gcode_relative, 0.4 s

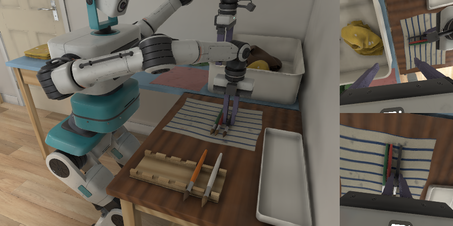R 517 53 16, 0 0 -100, 100 -6 0, 17. L 446 250 188, 0 0 -100, -7 -100 0, 128. Base. Camera 594 -775 516, -30 81 -50, 94 34 -1

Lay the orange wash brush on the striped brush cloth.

T1 G91 G1 X-1.2 Y-5.5 Z29.4 A0.0 B0.0 C0.0 S36.0
